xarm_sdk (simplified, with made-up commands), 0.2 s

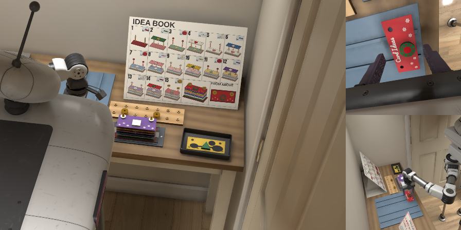R 638 -25 59, 0 0 -100, -100 1 0, 74. Base. Camera -738 -356 1434, 72 1 -69, 8 -99 7
arm.set_servo_cartesian([637.9, -24.9, 58.7, -179.9, -0.1, -90.4])
arm.set_gripper_position(569)
base.move(0.0, 0.0, 0.0)

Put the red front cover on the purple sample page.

arm.set_servo_cartesian([637.4, -20.0, 50.7, -180.0, 0.1, -90.4])
base.move(0.0, 0.1, 0.0)
